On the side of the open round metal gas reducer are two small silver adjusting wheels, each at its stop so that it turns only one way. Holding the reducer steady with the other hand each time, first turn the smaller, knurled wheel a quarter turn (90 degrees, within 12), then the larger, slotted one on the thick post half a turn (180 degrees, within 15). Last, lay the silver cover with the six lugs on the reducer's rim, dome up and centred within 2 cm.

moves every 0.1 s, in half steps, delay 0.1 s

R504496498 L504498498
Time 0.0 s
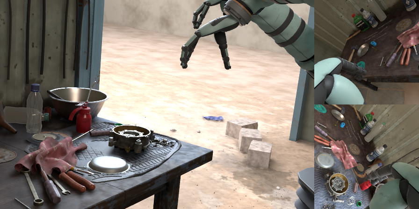C514 R542534648500600500401500484081t513490603i518589604m503590605e558507586 L530544542500600500599500516081t513510603i518411604m503410605e582499476

R502502499 L502502499
R499514498e488524499 L499516498e494516501
R496530497e486538498 L496532497e491530500
R496542497501500497500e483546497 L496544497501500497500e487544497
R496548497e481548498 L497550499e484548495
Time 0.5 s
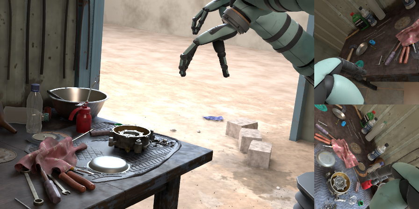C514 R542539648501600500401501484081t513490603i518589604m503590605e556511586 L529550542501600500599499516081t513510603i518411604m503410605e581502476

R499548498e480546501 L501550497e482548495
R504542500e484542499 L504542498e485544496
R506536499e487540500 L504536500e485544496
R504536498e487540500 L504536500e483546497
R502536499e487540500 L502536499e485546496
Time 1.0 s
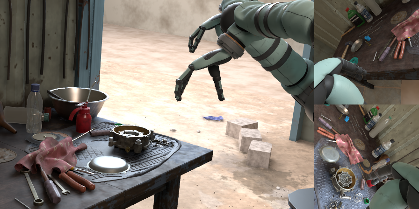C514 R541553648501600500401501484081t513490603i518589604m503590605e552522586 L528564542501600500599498516081t513510603i518411604m503410605e577514475

R502538499e485542501 L502538499e485548496
R504536498e487540500 L504536498e485548496
R504532500e489538501 L504532498e485546496
R506532499e489538501 L506532499e485546496
R506532499e489538501 L506530499e486546498
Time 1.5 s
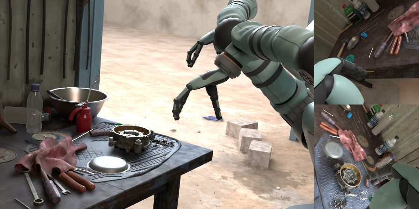C514 R541564648501600500401501484081t513490603i518589604m503590605e550532586 L528575542502600500599498516081t513510603i518411604m503410605e574526473

R506524499e494534501 L506524499e490542498
R509514500499500503500e501528502 L507512501501500502500e493536499
R511500500 L509498500499500503500
hold
R506494499 L506494499
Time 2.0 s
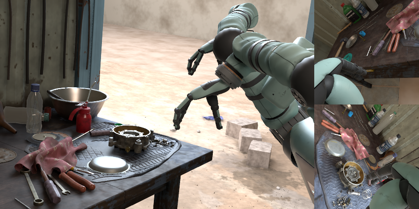C514 R542568648500600500401500484081t513490603i518589604m503590605e551538587 L529579542500600500599500516081t513510603i518411604m503410605e572535473

hold
hold
hold
Ri499500500m500496500
Ri498500500m500476497
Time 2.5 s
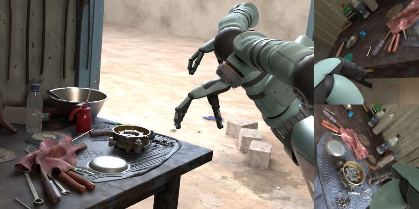C514 R542569648500600500401500484081t513490603i518589604m503590605e551537587 L529579542501600500599499516081t513510603i518411604m503410605e573535473

Ri496500500m501455480
R502498499i496500500m501454466
Rm501471461
Rm501489475
hold
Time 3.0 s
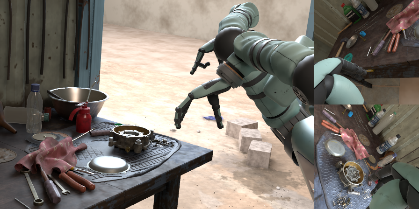C514 R542569648500600500401500484061t513490603i513588604m504538570e551537587 L530579542501600500599500516081t513510603i518411604m503410605e573535473

Rm500499496
hold
R503498501
R507498506503504497500
R512498512504508494500
R517498519505512491500
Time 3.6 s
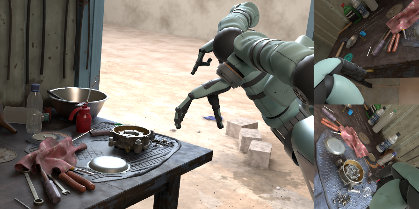C514 R543569649502600501401502486060t513489603i513588604m505537562e550538587 L530579542501600500599500516081t513510603i518411604m503410605e573535473

R524498524508516488500
R531496530512520484500e463534521
R537494534515524480500e460540528
R544490535516528476500e459544531
R550484535518532472500e457550536
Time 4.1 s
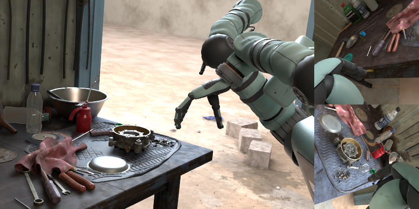C514 R551568657517598509402517505060t513489603i513588604m505537562e543543592 L530579542501600500599499516081t513510603i518411604m503410605e572535473

R556476532523536468500e456556543
R562468527526542465500e455564548
R564460518529546461500e460568553
R563448505533548455500e464574557
R557436490537552449500e470580566
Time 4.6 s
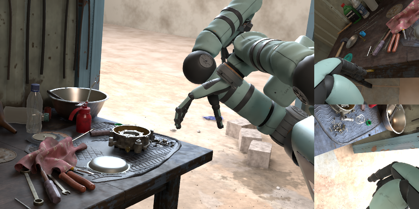C514 R569560665553583517422540547060t513489603i513588604m505537562e533557605 L530579542500600500599500516081t513510603i518411604m503410605e572535473

R546428471539556446500e476586570
R531422451545560443500e486588578
R508420429550562439500e497590582 L504498498
R480424409554566435500e508586584
R448440392560568432500e521584587
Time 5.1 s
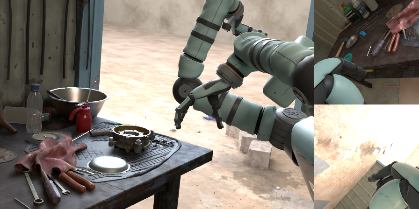C514 R577538652593537501485535592060t513489603i513588604m505537562e529578626 L530579542500600500599500516081t513510603i518411604m503410605e572535473

R415466380565570428500e532580589
R383500377569572424500e546570591
R357542377570576419500e559556590
R344578383555584415500e572534589
R344600392525604422500e577506582
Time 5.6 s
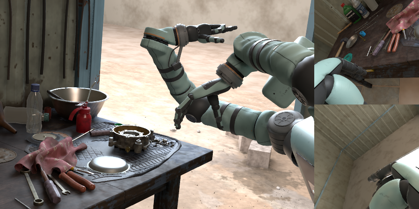C514 R550535621586489451544469584060t513489603i513588604m505537562e540597651 L529579542501600500599499516081t513510603i518411604m503410605e573535473

R348604407496630447500e575478567
R356590436484648483500e569460553
R362574469487654510500e561450539
R359568503503656521500e559442529 Le495504502
R372556541518642507500e565432524
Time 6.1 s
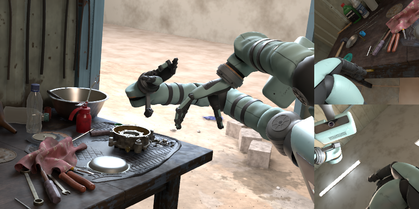C514 R501562599468463413583445493060t513489603i513588604m505537562e559591668 L530579542501600500599500516081t513510603i518411604m503410605e573535473

R408530569511600465500e566434517
R454488570475540417500
R495456559431492393500
R517444549401462393500e551484512
R527448552382450401500e550504515
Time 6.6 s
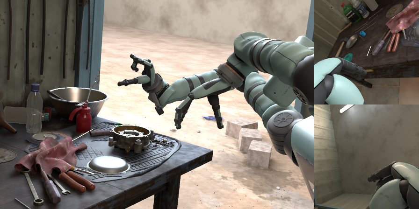C514 R483565617419495442523406476060t513489603i513588604m505537562e578575673 L530579542501600500599499516081t513510603i518411604m503410605e573535473

R528458560364440404500e551518517
R526480560358436414500e546528515
R521502548356434421500e536536513
R508522509371432421500e522542510
R498526446428436429500e500530504
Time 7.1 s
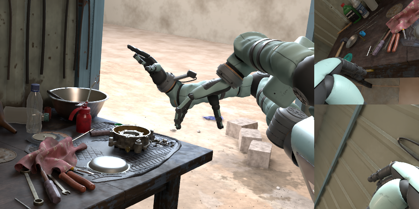C514 R490559631445465424441451565060t513489603i513588604m505537562e592580677 L530580542501600500599499516081t513510603i518411604m503410605e572535473

R495522399499446448500e480510500
R498520385554460470500e467490495
R504524395581468486500e464478492
R510536417593474494500e463476490
R510542439596478500500e465476489
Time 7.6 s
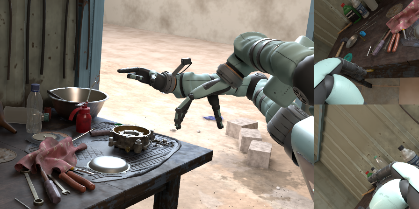C514 R490569606470497405406486530060t513489603i513588604m505537562e589582677 L530580542501600500599499516081t513510603i518411604m503410605e573535473

R512540458594480500500
R512540477590480500500
R509536500586484502500
R509530516583486501500
R508522527579488500500
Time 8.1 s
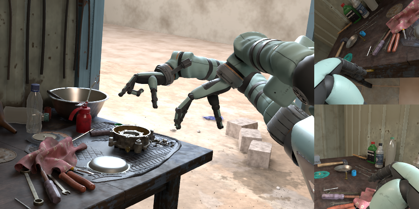C514 R492582600484565426403475498060t513489603i513588604m505537562e581576675 L530580542501600500599499516081t513510603i518411604m503410605e573535473

R507516536574492498500
R508510542568496496500
R509506546563500494500
R511504545556504493500
R513502545549510492500
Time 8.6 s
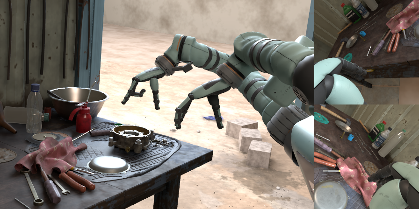C514 R494589614491599487403488477060t513489603i513588604m505537562e575572672 L530579542501600500599499516081t513510603i518411604m503410605e573535473

R512500543544514492500
R513500540538516492500
R514500537532518493500
R514500533528520494500
R512498527525520498500
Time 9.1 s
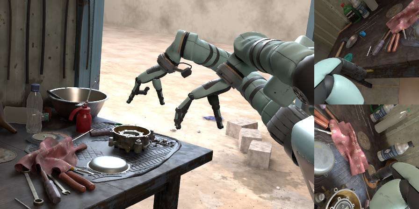C514 R498590626499597523401501489060t513489603i513588604m505537562e571570669 L530579542501600500599499516081t513510603i518411604m503410605e573535473

R510496524522520499500e482502493
R509496520520518500500
R507496516516514502500
R507492512512510503500
R508494509510508502500
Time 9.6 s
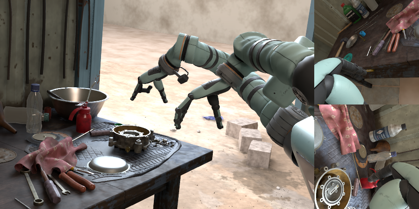C514 R500589633504592540400502506060t513489603i513588604m505537562e569569668 L529580542501600500599499516081t513510603i518411604m503410605e573535473

R505494507507506501500
R503494503504504500500
hold
hold
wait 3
R505494496
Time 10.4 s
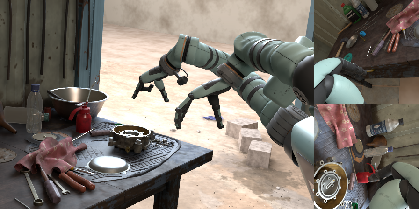C514 R500589635505590544400500510060t513489603i513588604m505537562e568569668 L530579542501600500599499516081t513510603i518411604m503410605e573535473

R505492496
hold
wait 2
Lt502499500i500498499
Lt519489502i502489495m500493499
Lt542460495i506478487m500479494
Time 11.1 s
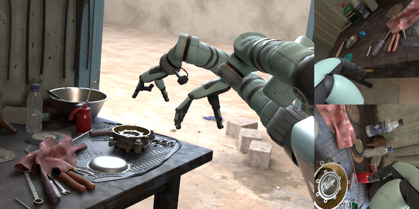C514 R500588634505590544400501509060t513489603i513588604m505537562e568569668 L530579542501600500599499516081t514510604i518411604m503410605e573535473

Lt546434479i509472480m501467486
Lt529431470i509476479m501468481
Lt508450474m501477482
Lt496473484i503491490
Lt496488492
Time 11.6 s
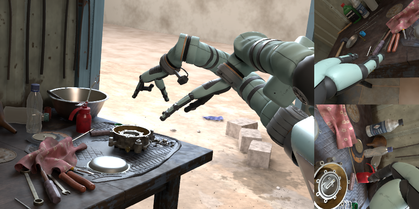C514 R500588634505590544400501509060t513489603i513588604m505537562e568569668 L530579542501600500599499516050t563440581i528381584m504373588e573535473

Lt497494496
Lt498497498
L504502505505498498500
L510510518513498494500e490508502
L515520530521496489500e488510503
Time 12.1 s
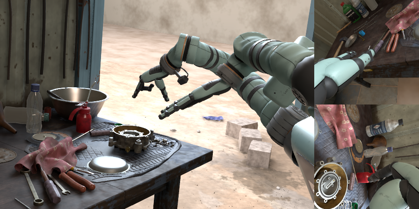C514 R500588634505590544400501509060t513489603i513588604m505537562e568569668 L530580543502600503599498517042t558427573i529377578m504368582e572535473

L521526543531494480500e482514504
L529530557543490473500e477518503
L541530569552482464500e475522502
L551528580558476453500e471528504
L558520588564468441500e467532506
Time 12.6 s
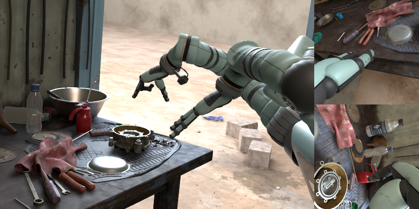C514 R500588634505590544400501510060t513489603i513588604m505537562e568569668 L537587557520592534594472521042t558427573i529377578m504368582e568538474

L562508593569456428500e467536504
L562490593569446413500e464540503
L555474590567438399500e462546503
L538458582564432382500e463548505
L515452570558428368500e462554503
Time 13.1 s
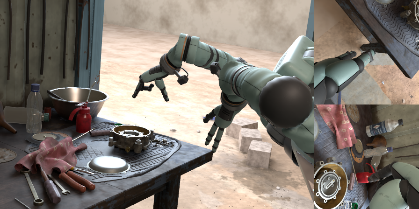C514 R500589634505590544400501509060t513489603i513588604m505537562e568569668 L554585587533519593526404511042t558427573i529377578m504368582e560546476

L492450556549424358500
L470460541544424350500
L450474526539426345500
L438496512535430345500
L432520499532434349500
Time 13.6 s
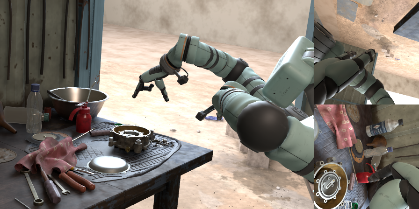C514 R500588634505590544400500509060t513489603i513588604m505537562e568569668 L544574599453487587423458452042t558427573i529377578m504368582e552559478

L432540490530436354500e475560502
L440556483527438362500e480554504
L453566477524440374500e483552501
L466572473521444388500e486548504
L476572471517448403500
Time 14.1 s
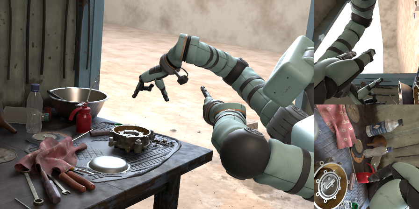C514 R500588635505590544400500510060t513489603i513588604m505537562e568569668 L527591595435554553479555419042t558427573i529377578m504368582e546573479

L485566471512452418500
L495558474508458433500
L499546478505466447500
L504532483504476463500
L503520488501484478500
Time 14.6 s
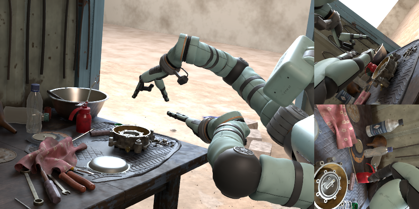C514 R500589634505590544400501509060t513489603i513588604m505537562e568569668 L524607588462583540544555429042t558427573i529377578m504368582e544582480

L504508494500492489500
L503500497501498497500
hold
hold
hold
hold
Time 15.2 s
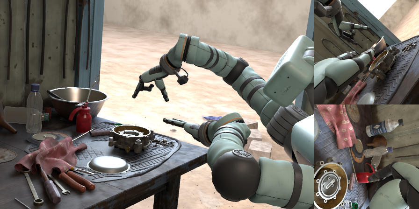C514 R500588634505590544400501509060t513489603i513588604m505537562e568569668 L525611587468587539555550433042t558427573i529377578m504368582e544584480

hold
L504494498
L505492498
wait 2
L502498499
R504498498t500502501i500498501 Li500502502m500501502
R505506498496506502500t500507501i500492501 L502498504i499506507m500506507
R505518498491514504500t500511501i500488501 L503500507501498502500i499510510m500510510
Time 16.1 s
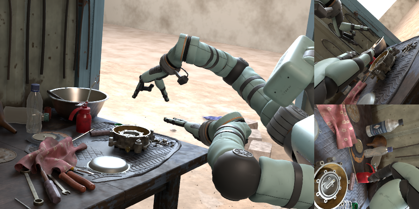C514 R500589634505590544400501509060t513490603i513587604m505537562e568569668 L525610587468587539555550433041t558427573i528378579m504369583e544583480

R507532497485522506500t500512501i500488500 L503504512i499511511m500510510e497506514
R509544496481530506500i500489500 L501506517503496501500i498513511m500511510e496508517
R511550495481532506500t500507500i500489500 L502506519503496503500m500512509
R511548495481530506500t500504498i500488500 L502504519503496503500t499499500i500503502m500503503
R509540496483526505500t500507499i500489500 L501504517503498503500t498498500i499507504m500508505
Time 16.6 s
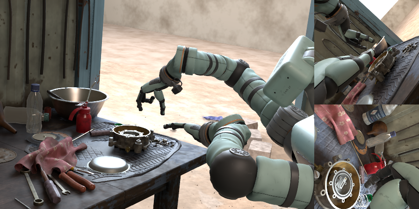C514 R502599633508595529405498531037t513504605i513570606m505537562e570571669 L525612591466586539556552435026t558427573i526393594m504383597e543585485

R508528499486520504500t500508500i500488500 L501506517503498503500t496497499i498512506m500515507
R505512498t500510500i500494500 L500504515502496504500i498514507m500517508
Rt500511500i500495500 L500502511i498514505m500516506
R504496498500500500500t500510500 Lt503502501i501496498m500495498
Rt500501499i500495499
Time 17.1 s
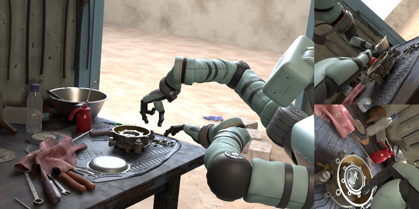C514 R503607633509598519411500545019t513515605i513557606m505536562e571572670 L524614596463584539557554438006t554424572i524408601m504402607e543588490

Rt500509498i501488497m500500498 L502496499
Rt499504500i499500500m501500500 L502496499502500499500
Rt500507499i500496499
Rt500499501i499506501m500500501
R500506500t500500501
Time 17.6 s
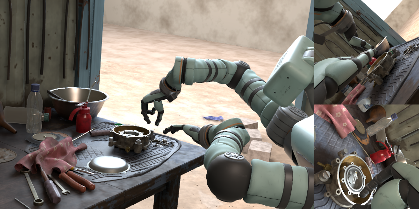C514 R503607633509598519411500545007t513524604i513551605m505536562e571572670 L524614596464584540557554438017t558426573i526400598m504393603e543589490

R496516502t500499501
R495528502
R495536504
R497532503500498500500
R501524497
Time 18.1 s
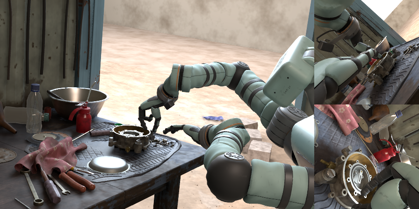C514 R502613634509598519411500545009t513524605i513554605m505537562e571573670 L524614596464584540557554438017t558426573i526400598m504393603e543589490

R507514490
R509508485
R512500482
R513496479
R514496477
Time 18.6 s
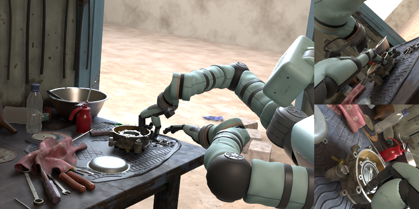C514 R503618632509598519410500544010t513524605i513557606m505537562e570573670 L524614596464584540557554438017t558426573i526400598m504393603e543589490

R515496474i501494499
R515496474i501492499
R516496476i501489499
R511494480i502488498
R507490486i502486498 L504496498
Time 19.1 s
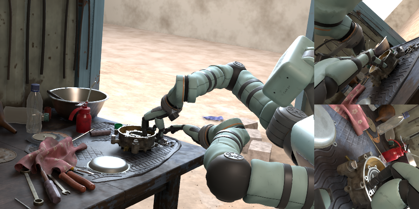C514 R506618626509598519410499544013t513524605i511562606m505537562e567573669 L524614596464584540557554438017t558426573i526400598m504393603e543589490

R503482492i502486497
R499470498500500500500i502488497
R498460501500504500500i502489497
R499454503502510499500
R495454509504522498500i499504501
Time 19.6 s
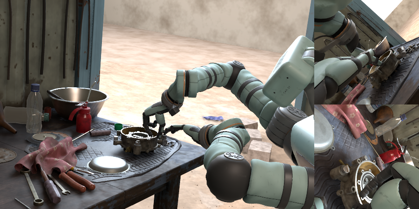C514 R505613625509598519411500545006t513524605i514548604m505536562e566572668 L524614596463584540557554438017t558426573i526400598m504393603e543589490

R490454513504530498500i499507502
R489454514504534498500i499507502
R491456515505534498500i499504501
R492462512504528498500
R494470507504520498500
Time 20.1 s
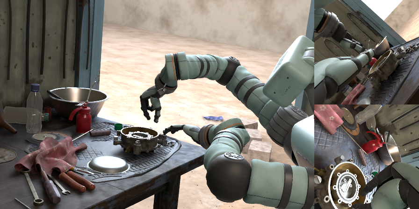C514 R503603629516597518424500565008t513524605i513553605m505537562e561567663 L524614596464584540557554438017t558426573i526400598m504393603e543589490

R499482503502510499500
hold
hold
R504496498
Le497528499
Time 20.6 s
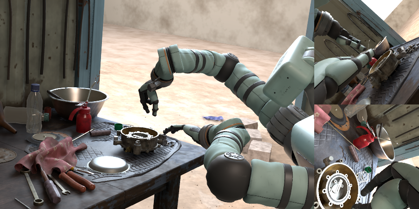C514 R502598630519597517433500574008t513524605i513554605m505537562e559565661 L524614596464584540557554438017t558426573i526400598m504393603e543589490

Le498560501
Le501576506
R499496498502500499500e494492492 L501498502e505570511
R486498497505500496500e483488481 L495502513501500502500e505544517
R463496496508498492500e467488469 L484504529502500504500
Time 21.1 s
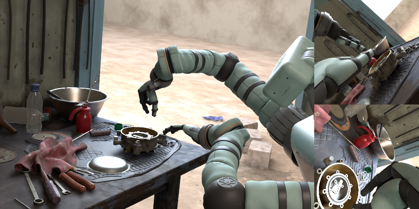C514 R501598630520596518433500574008t513524605i513554605m505537562e559565661 L524614596464584540557554438017t558426573i526400598m504393603e543602491

R440502493512496488500e448492451 L474510546503502503500
R423506494515496485500e437496436 L468514558503502503500e502496545
R416506493517496484500 L464514562503500503500e505492552
R425502493516496486500 L465512561504502505500e511500554
R445504494513496490500 L470512557504502505500e513506551
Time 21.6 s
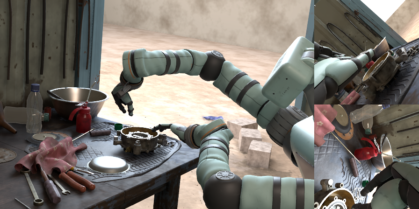C514 R484600630531591529431501573009t513524605i513554605m505537562e546562647 L516618609462583542555556439017t558426573i526400598m504393603e544603502

R465502496508496494500 L471514548
R484498498 L475514537
L481512526e513518529
R504496498 L488510516e511524521
L493506510e508520514
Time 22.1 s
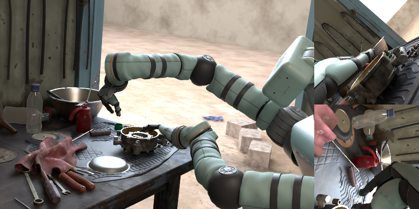C514 R475601630535587535430500571009t513524605i513554605m505537562e539565639 L508623621461581543554558439017t558426573i526400598m504393603e547605514

Le503510507
hold
hold
hold
hold
R502506499503508497500t500501500 L502502499
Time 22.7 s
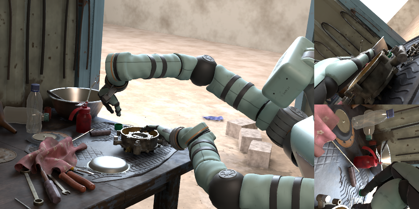C514 R475601630535587535430500571009t513524605i513554605m505537562e539565639 L507624623461581544554558439017t558426573i526400598m504393603e548607516

R500518500505516496500 L502508499
R497530499506524493500 L501512497
R496538502505530491500 L503516497
R496540502507534490500e466518438 L504518498e502508499
R496540502508534492500e467524434 L504518498e502500499
